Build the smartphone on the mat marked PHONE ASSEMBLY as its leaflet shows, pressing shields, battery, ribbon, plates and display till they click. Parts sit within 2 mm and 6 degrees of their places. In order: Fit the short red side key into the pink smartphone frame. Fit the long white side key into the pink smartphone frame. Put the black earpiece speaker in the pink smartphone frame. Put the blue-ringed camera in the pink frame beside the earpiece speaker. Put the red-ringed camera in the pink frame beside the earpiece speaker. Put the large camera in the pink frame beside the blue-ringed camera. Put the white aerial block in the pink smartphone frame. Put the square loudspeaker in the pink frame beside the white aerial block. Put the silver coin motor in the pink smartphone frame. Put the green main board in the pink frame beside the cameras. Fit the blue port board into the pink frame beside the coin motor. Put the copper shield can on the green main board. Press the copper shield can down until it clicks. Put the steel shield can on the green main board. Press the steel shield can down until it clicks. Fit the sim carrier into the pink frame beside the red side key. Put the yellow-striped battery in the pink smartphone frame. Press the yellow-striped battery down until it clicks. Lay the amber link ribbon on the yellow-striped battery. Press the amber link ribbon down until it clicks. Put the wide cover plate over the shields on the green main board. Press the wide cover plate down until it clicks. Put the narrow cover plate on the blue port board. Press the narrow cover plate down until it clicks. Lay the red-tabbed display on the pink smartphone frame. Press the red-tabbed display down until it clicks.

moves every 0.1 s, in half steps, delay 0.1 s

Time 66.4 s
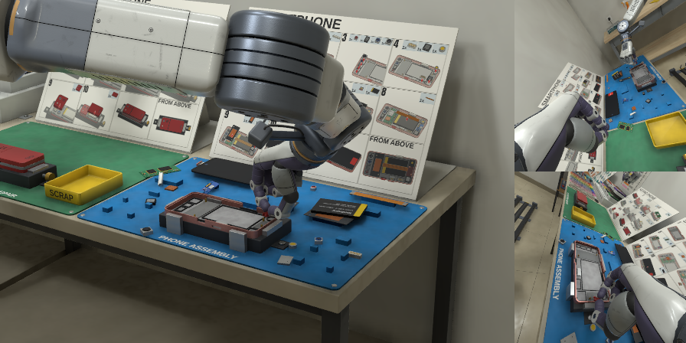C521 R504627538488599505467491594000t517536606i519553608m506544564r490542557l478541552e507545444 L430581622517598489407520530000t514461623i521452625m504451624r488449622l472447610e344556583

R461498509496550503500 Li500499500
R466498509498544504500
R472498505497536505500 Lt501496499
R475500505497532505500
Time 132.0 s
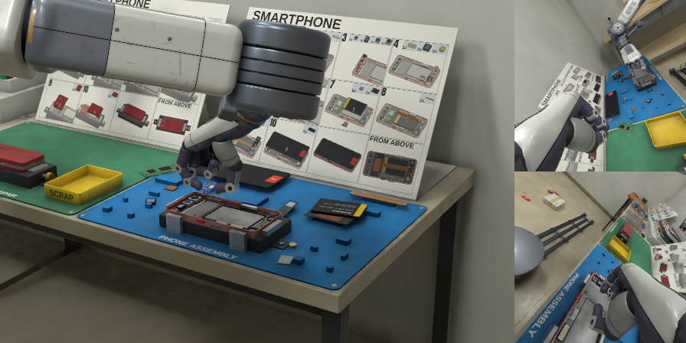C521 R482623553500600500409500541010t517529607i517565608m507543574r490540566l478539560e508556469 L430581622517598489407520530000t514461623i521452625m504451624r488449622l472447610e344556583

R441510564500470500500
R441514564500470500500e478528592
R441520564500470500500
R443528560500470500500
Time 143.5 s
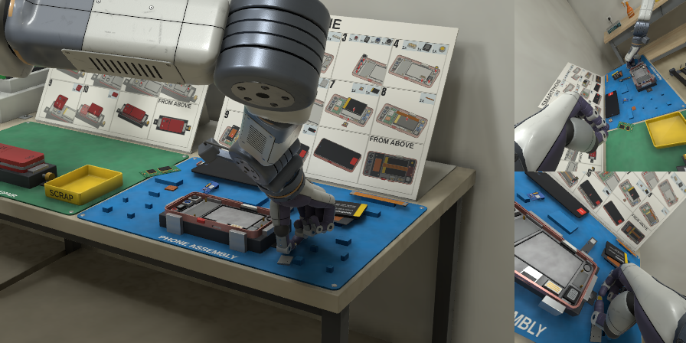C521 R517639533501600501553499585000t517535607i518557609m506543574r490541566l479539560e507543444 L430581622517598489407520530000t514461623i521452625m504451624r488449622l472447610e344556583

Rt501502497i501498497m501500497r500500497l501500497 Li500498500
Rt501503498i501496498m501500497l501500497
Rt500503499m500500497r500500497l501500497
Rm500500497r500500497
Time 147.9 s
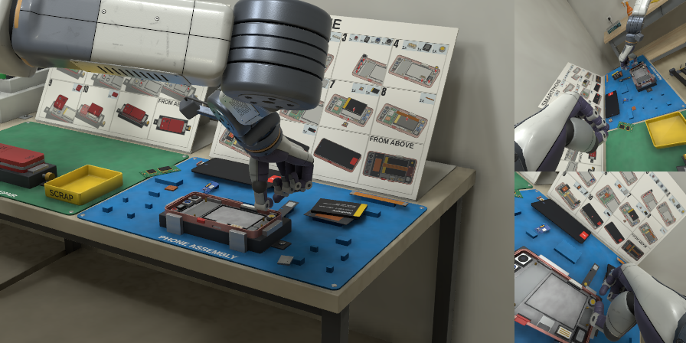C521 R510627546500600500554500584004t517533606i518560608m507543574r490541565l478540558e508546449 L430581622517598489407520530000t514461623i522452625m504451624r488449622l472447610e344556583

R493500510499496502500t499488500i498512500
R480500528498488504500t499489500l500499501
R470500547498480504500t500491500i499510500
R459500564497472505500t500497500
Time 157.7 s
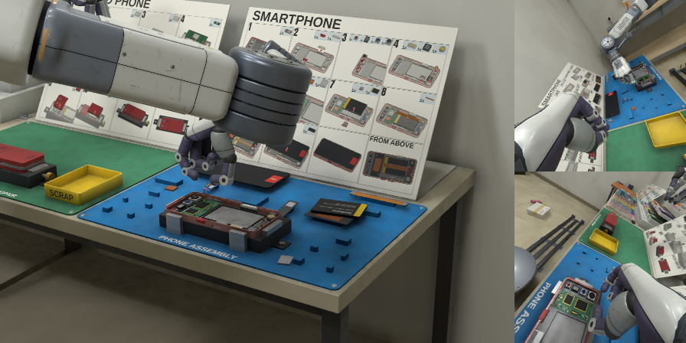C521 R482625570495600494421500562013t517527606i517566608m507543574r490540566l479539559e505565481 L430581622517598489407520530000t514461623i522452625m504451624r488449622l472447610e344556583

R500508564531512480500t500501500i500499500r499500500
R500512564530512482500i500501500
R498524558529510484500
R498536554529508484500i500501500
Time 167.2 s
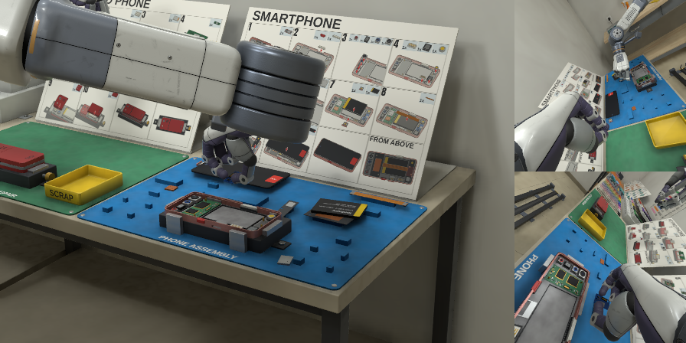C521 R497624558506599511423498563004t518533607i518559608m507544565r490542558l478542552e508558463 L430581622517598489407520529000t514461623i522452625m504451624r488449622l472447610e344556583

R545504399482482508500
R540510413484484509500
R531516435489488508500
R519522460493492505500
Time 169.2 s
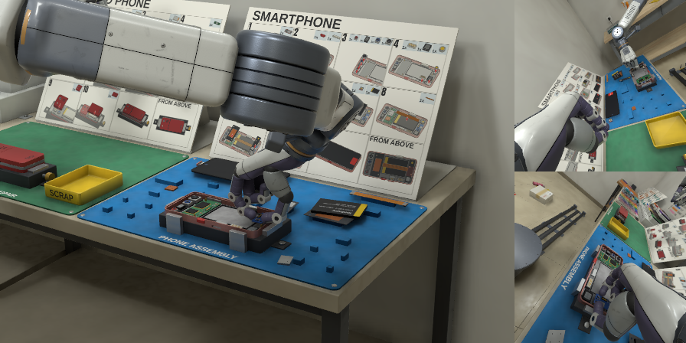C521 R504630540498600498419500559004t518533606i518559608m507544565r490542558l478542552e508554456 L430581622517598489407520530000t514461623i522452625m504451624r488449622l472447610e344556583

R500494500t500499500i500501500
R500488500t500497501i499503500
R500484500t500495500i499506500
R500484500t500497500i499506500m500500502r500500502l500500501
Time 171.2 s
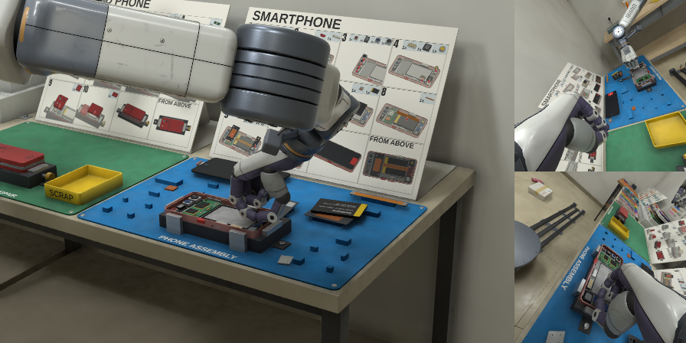C521 R504631539500600500419500559000t517540605i519552608m507544574r490540566l479539560e508553455 L430581622517598489407520530000t514461623i522452625m504451624r488449622l472447610e344556583

R503504499t500503501
R503504499t500499501
R503506499t501501499i501496498m500500499r500500499l500500499
Rt501502499i501495498m500500497r500500497l501500497
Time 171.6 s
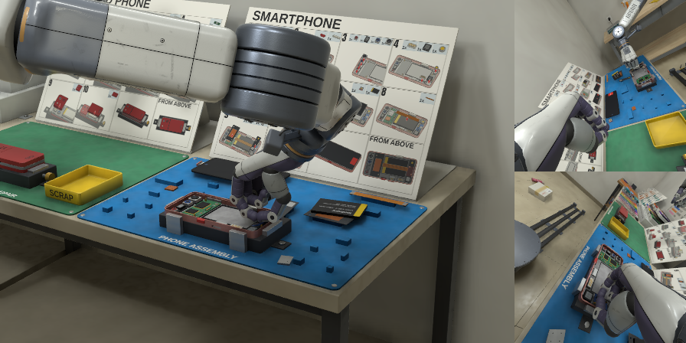C521 R504631539500600500419500559000t517540605i520552608m507544573r490540565l479539559e508553455 L430581622517598489407520530000t514461623i522452625m504451624r488449622l472447610e344556583

R503502499
R501498498i500496498m500500497r500500497l501500497
R500492500m500500497r500500497l500500497
R500484500m500500497
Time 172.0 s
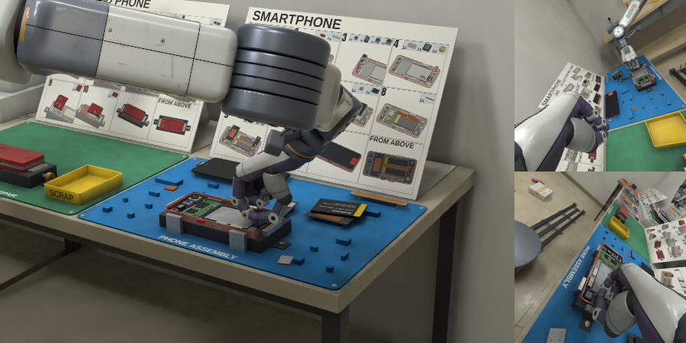C521 R504630539500600500419500559000t518540606i519551608m507544570r490540562l479539556e508553455 L430581622517598489407520530000t514461623i522452625m504451624r488449622l472447610e344556583

R500480500m500500497r500500497l500501498
R500486500m500500497r500501498
Rm500500497r500501498l500501498
Rl500501499
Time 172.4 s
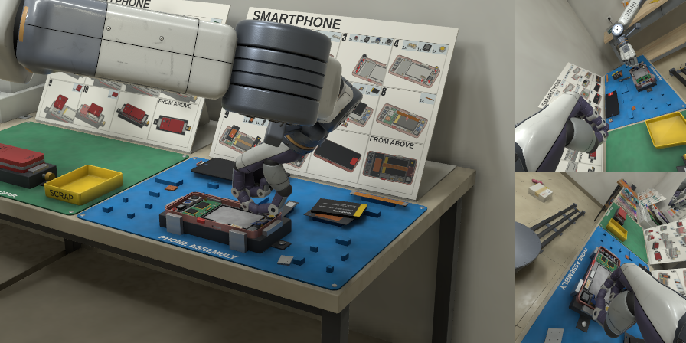C521 R504627539500600500419500559000t518540606i519551608m507544565r490541558l478540553e509552454 L430581622517598489407520530000t514461623i522452625m504451624r488449622l472447610e344556583

Rr500501499l500501499
Rt500501499i500498498r500502499
R497500501m500500501r500501500l501500501
R495500504m500500502r500500501
R496508503r500500502l500499502
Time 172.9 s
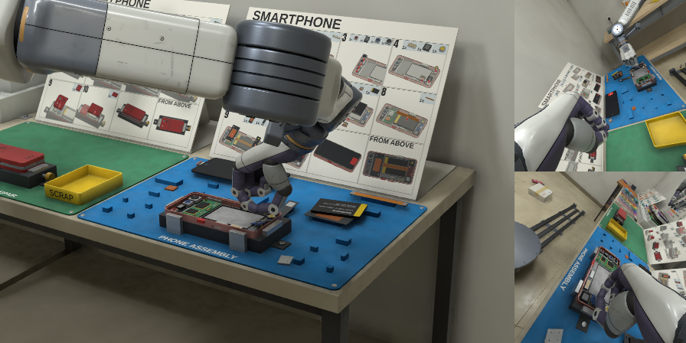C521 R504627540500600500419500559000t517540605i519551608m507544566r490542558l479541553e509552454 L430581622517598489407520530000t514461623i522452625m504451624r488449622l472447610e344556583

R499518502i501498499r500500502
R500518500m500500501l500500501
R500512500t500501500
R501504498i500498499
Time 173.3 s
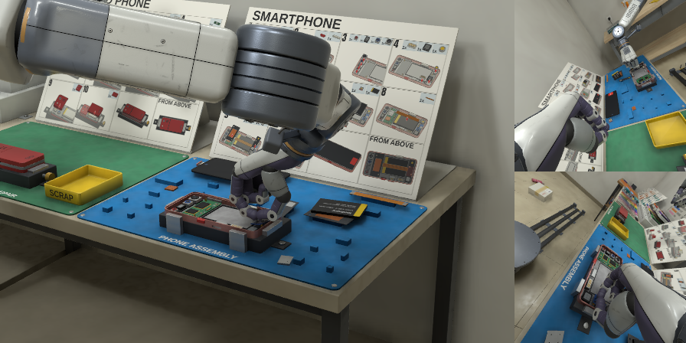C521 R504631540500600500419500559000t517540605i520551608m507544567r490542560l478540555e508553455 L430581622517598489407520530000t514461623i522452625m504451624r488449622l472447610e344556583

R501502498
R501500498t501502499i500497498
R503500499t501503499m500500499r500500499l500500499
R504500497i501496498m500500498r500500498
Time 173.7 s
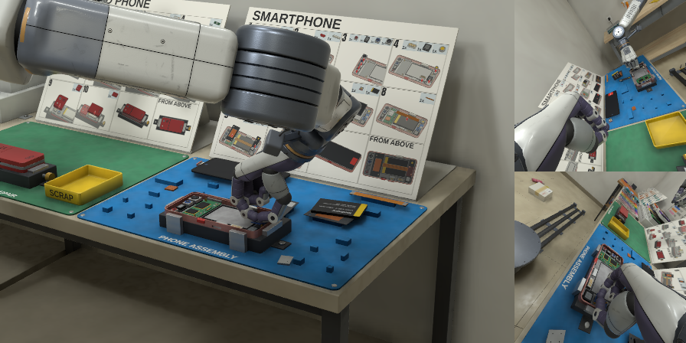C521 R504631539500600500419500559000t517540606i519551608m507544567r490542560l478540554e508553455 L430581622517598489407520530000t514461623i522452625m504451624r488449622l472447610e344556583

Rl500501498
R501500498m500500498r500501498 Li500498500
R501500498
hold
hold
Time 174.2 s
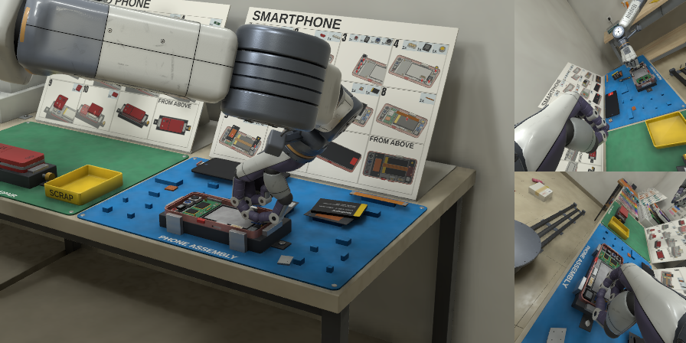C521 R505631539500600500419500559000t517540606i520551608m507544565r490543558l478541552e508553455 L430581622517598489407520530000t514461623i521452625m504451624r488449622l472447610e344556583

R502496501
R500490500 Li501497500
R500484500
R500480500
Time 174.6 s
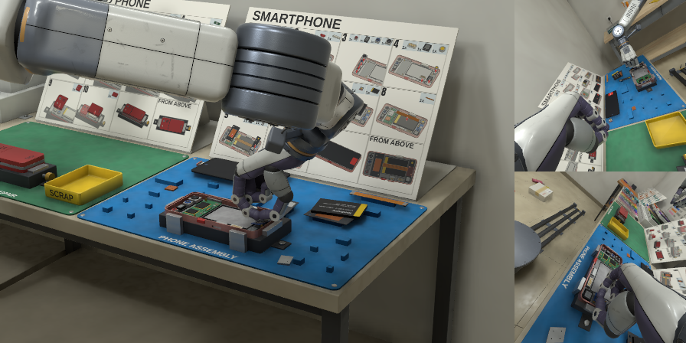C521 R505629539500600500419500559000t517540606i520551608m507544565r490543558l478541552e508552454 L430581622517598489407520530000t514461623i522452625m504451624r488449622l472447610e344556583

hold
R500496500
R500500500
hold
Rt500502500i499498499m500500501 Li500498500
R496500503m500500502r500499501l501499501
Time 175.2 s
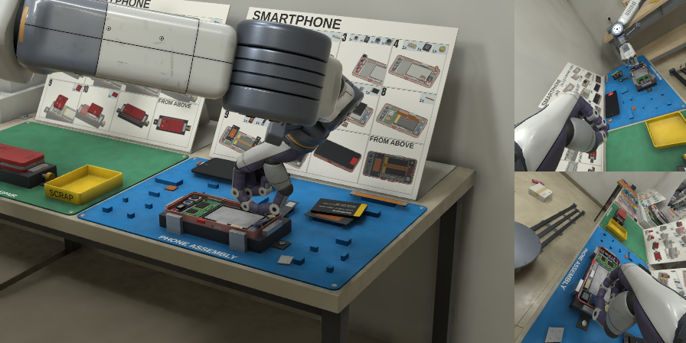C521 R505627539500600500419500559000t517540606i520551608m507544565r490543558l478541552e509551454 L430581622517598489407520530000t514461623i522452625m504451624r488449622l472447610e344556583

R493502505t500502499r500499502l501499502
R494510503m499500502
R497520501
R500520500i501498498
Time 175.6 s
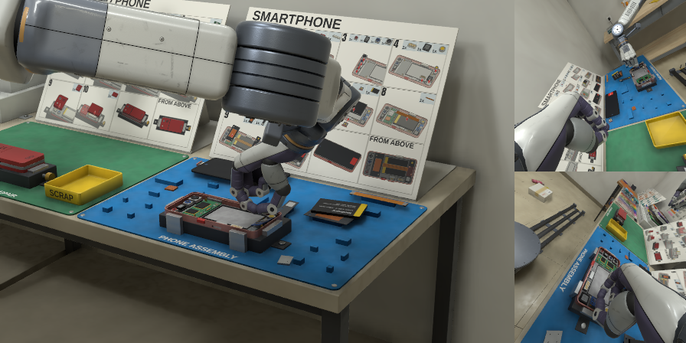C521 R504629540500600500419500559000t517540606i519551608m506544567r490542560l479540554e508553455 L430581622517598489407520530000t514461623i521452625m504451624r488449622l472447610e344556583

R502512501m500500501r500500501
R503506499t501501499
Ri500498499
R502500496t501502499i500497498
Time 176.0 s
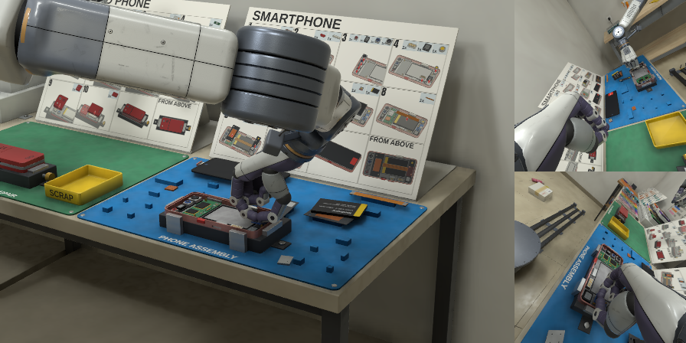C521 R504631540500600500419500559000t517540605i520551607m506544568r490542560l479540554e508553455 L430581622517598489407520530000t514461623i521452625m504451624r488449622l472447610e344556583

Rt500503499m500500499r499500499l500500499
R504500497t501504499i501496498m500500498r499500498
Rl500501498
R504500497m500501498r500501498
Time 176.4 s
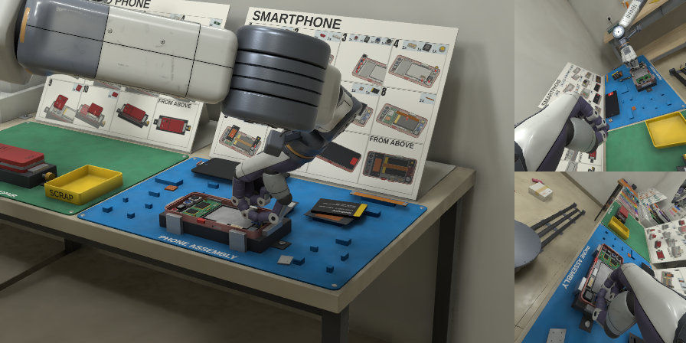C521 R505631539500600500419500559000t518540606i520551608m506544566r490542559l478541553e508553455 L430581622517598489407520530000t514461623i521452625m504451624r488449622l472447610e344556583

R504502497
hold
Rm500500499
R500496500
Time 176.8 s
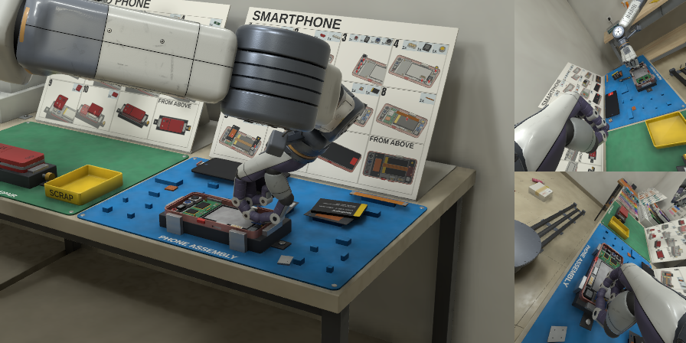C521 R505631539500600500419500559000t518540606i520551608m506545565r490542558l478541552e508553455 L430581622517598489407520530000t514461623i521452625m504451624r488449622l472447610e344556583

R500490500
R500484500
R500480500
R500486500
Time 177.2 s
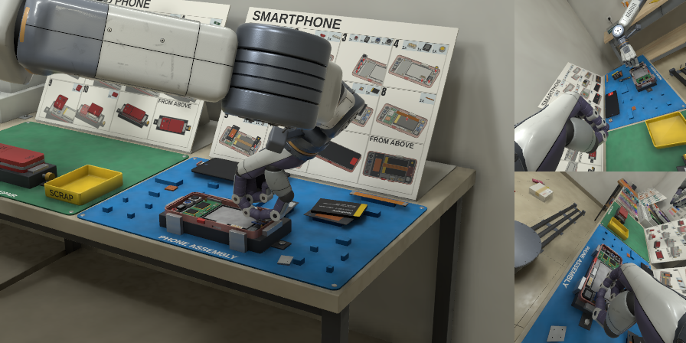C521 R505628539500600500419500559000t518540606i520551608m506545564r490542558l478541552e508552454 L430581622517598489407520530000t514461623i521452625m504451624r488449622l472447610e344556583

hold
hold
R497500505
R494500506t500502499i500497498m500500501
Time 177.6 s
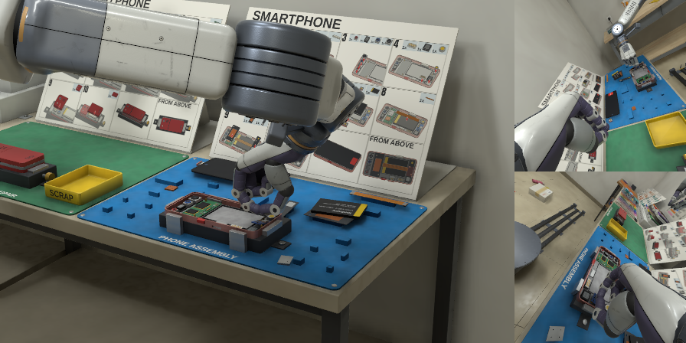C521 R505627539500600500419500559000t518540606i520551608m506545564r490542558l478541552e509552454 L430581622517598489407520530000t514461623i521452625m504451624r488449622l472447610e344556583

R495508504m500499502r500499501l500499501
R499516502m500499503r500499502l501499502
R500516500t500501499i500498499
R500512500
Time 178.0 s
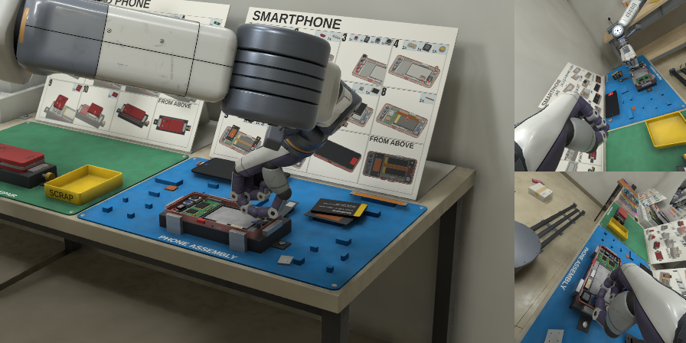C521 R504630540500600500419500559000t517540606i520551608m506544567r490541560l479540554e508553455 L430581622517598489407520530000t514461623i521452625m504451624r488449622l472447610e344556583

Rm500500501r500500501
R501502498
R502500496
hold
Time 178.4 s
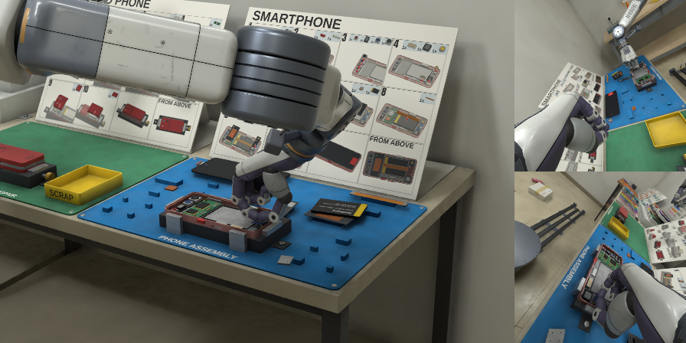C521 R505631539500600500419500559000t517540606i519551608m506544568r490541560l479540554e508553455 L430581622517598489407520530000t514461623i521452625m504451624r488449622l472447610e344556583

R501500498
R502500496
Li500497500
R501500498
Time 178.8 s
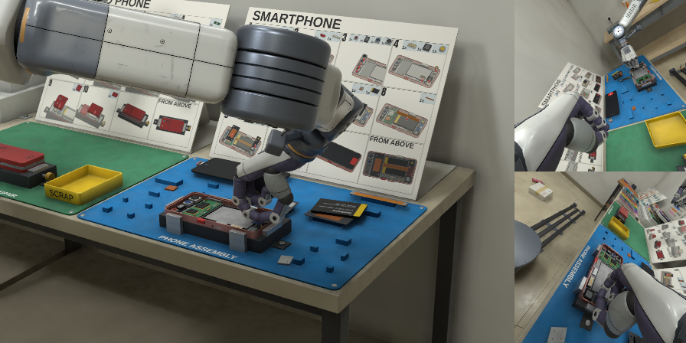C521 R505631539500600500419500559000t517540606i519551608m506544568r490541560l479540554e508553454 L430581622517598489407520530000t514461623i521452625m504451624r488449622l472447610e344556583

R501500498
hold
R500494500
R500490500
R500484500
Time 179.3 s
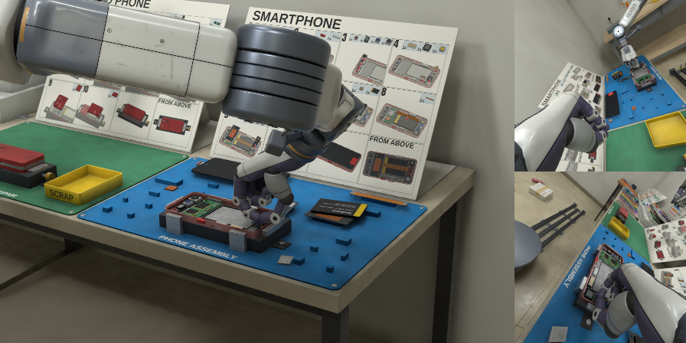C521 R505630539500600500419500559000t517540606i519551608m506544568r490541560l479540554e508552454 L430581622517598489407520530000t514461623i521452625m504451624r488449622l472447610e344556583

R500482500
R500486500
hold
hold
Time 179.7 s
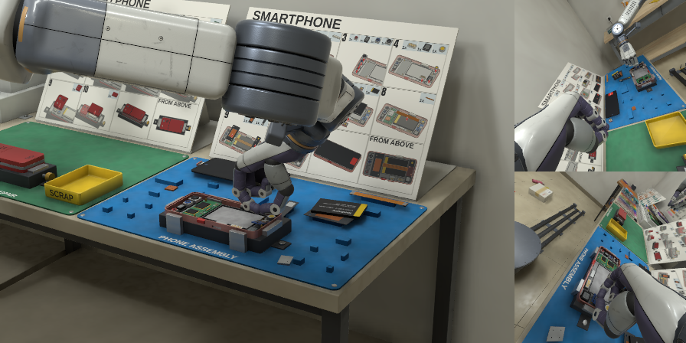C521 R505627538500600500419500559000t517540606i519551608m506544568r490541560l479540554e509551453 L430581622517598489407520530000t514461623i521452625m504451624r488449622l472447610e344556583

hold
R497500501500514500500
R496498503500530500500i500499499
R496498503500544500500
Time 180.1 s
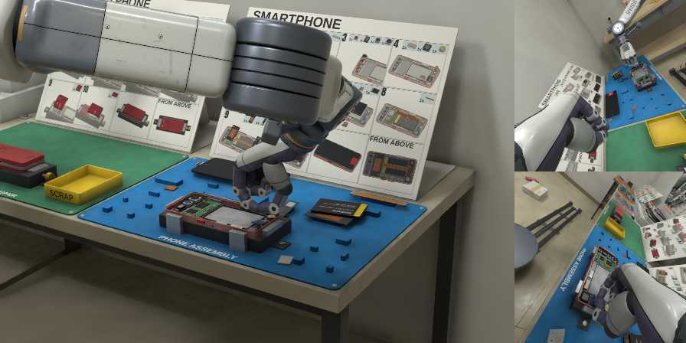C521 R504627539500600500426500567000t517540606i519551608m506544568r490541560l479540554e508550451 L430581622517598489407520530000t514461623i521452625m504451624r488449622l472447610e344556583

R495498504500554500500
R495500504500556500500
R495500504500558500500
R495502504500556500500
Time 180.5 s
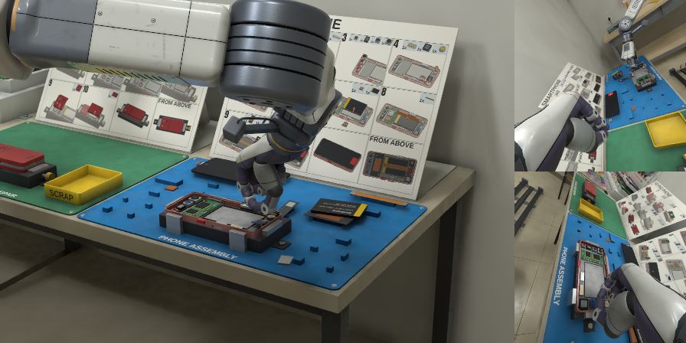C521 R504627540500600499464501593000t517540606i519551608m506544568r490541560l479540554e508544446 L430581622517598489407520530000t514461623i521452625m504451624r488449622l472447610e344556583

R495502504500556500500
R495502504500552500500
R494502506502550501500i501498499
R494502506502550501500
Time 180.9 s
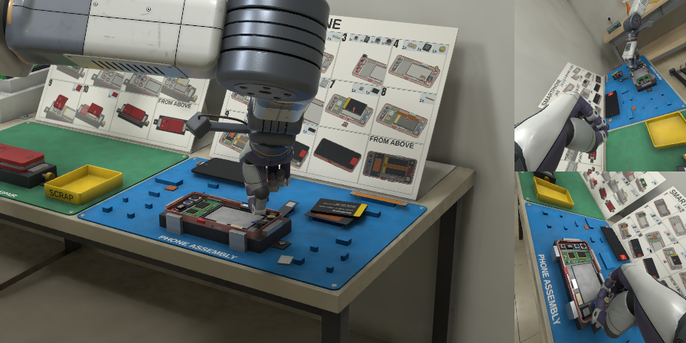C521 R502627541500600500496500600000t517540606i519551608m506544568r490541560l479540554e507542444 L430581622517598489407520530000t514461623i521452625m504451624r488449622l472447610e344556583

R497502505500552500500 Li501498500
R497504505498554499500i500498499
R496508507501556498500
R496510507501552498500
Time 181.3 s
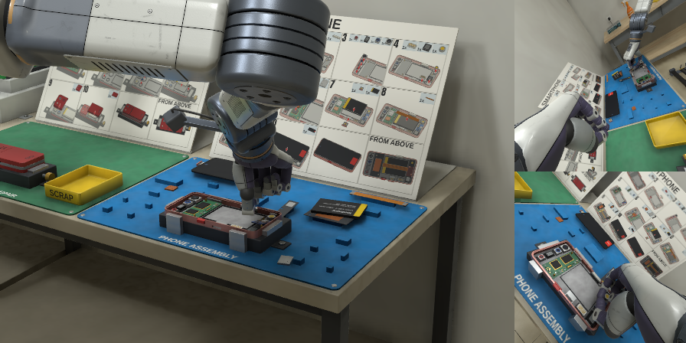C521 R501628542500600500535500594000t517540606i520551608m506544568r490541560l479540554e508544445 L430581622517598489407520530000t514461623i522452625m504451624r488449622l472447610e344556583

R497514505500540500500
R499516502500526500500
R500510500500512500500
R500502500500504500500
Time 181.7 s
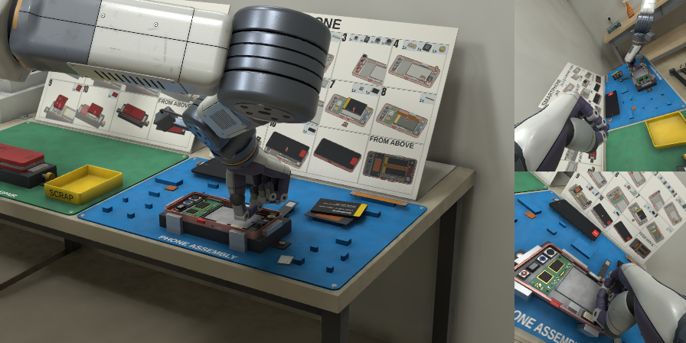C521 R501631542500600500554500584000t517540606i520551608m506544568r490541560l479540554e508548448 L430581622517598489407520530000t514461623i522452625m504451624r488449622l472447610e344556583

hold
hold
R500504500
R501508498
R501508498
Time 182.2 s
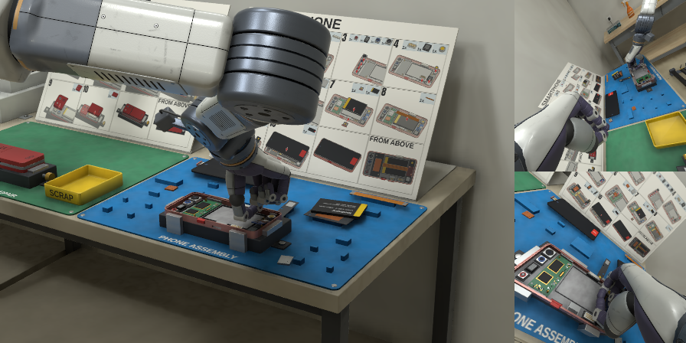C521 R501631542500600500554500584000t517540606i520551608m506544568r490541560l479540554e508549448 L430581622517598489407520530000t514461623i522452625m504451624r488449622l472447610e344556583

R501506498
R501504498501500498500
R503502499
R503500499
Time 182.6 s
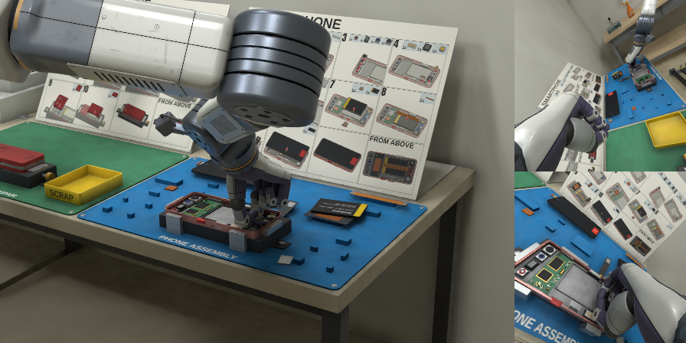C521 R501632542500600500554499584000t517540606i520551608m506544568r490541560l479540554e508549448 L430581622517598489407520530000t514461623i522452625m504451624r488449622l472447610e344556583

Li500498500
R501500498
R501500498
R501500498
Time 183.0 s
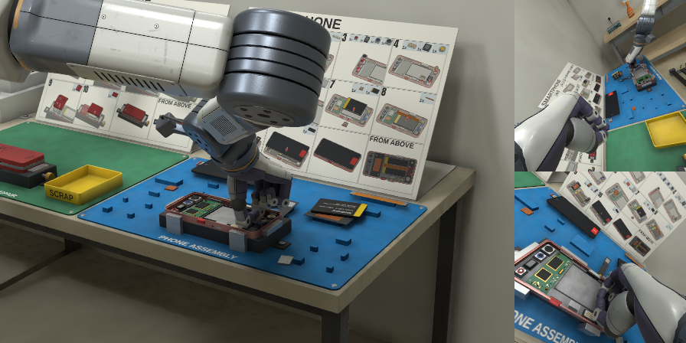C521 R502632542500600501554499584000t517540606i520551608m506544568r490541560l479540554e508549448 L430581622517598489407520530000t514461623i522452625m504451624r488449622l472447610e344556583

R503500499
hold
hold
R501500498
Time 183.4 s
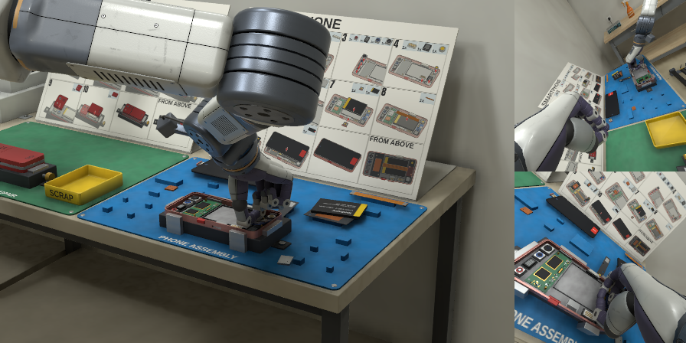C521 R502632542500600500554499584000t517540606i520551608m506544568r490541560l479540554e508548448 L430581622517598489407520530000t514461623i522452625m504451624r488449622l472447610e344556583

hold
R501500498
hold
R499498502
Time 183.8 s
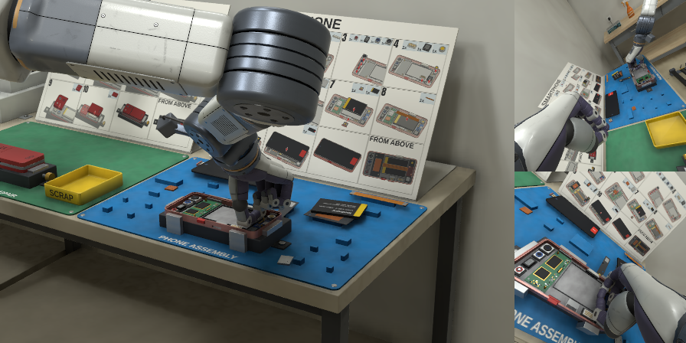C521 R502632541500600500554499584000t517540606i520551608m506544568r490541560l479540554e508548447 L430581622517598489407520530000t514461623i522452625m504451624r488449622l472447610e344556583

R495496504
R493490505
R490484506
R490480506
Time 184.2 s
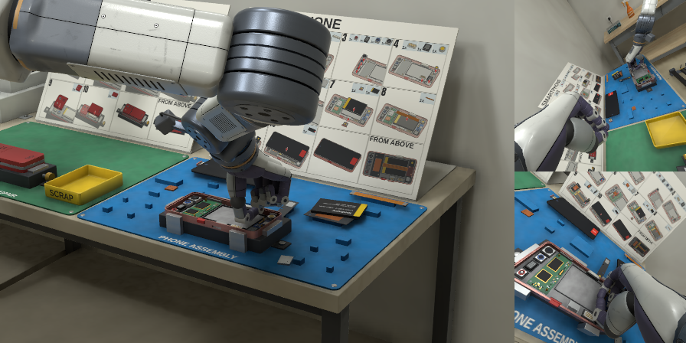C521 R501630542500600500554499584000t517540606i520551608m506544568r490541560l479540554e508548448 L430581622517598489407520530000t514461623i522452625m504451624r488449622l472447610e344556583

R493480505
R496486503
hold
hold
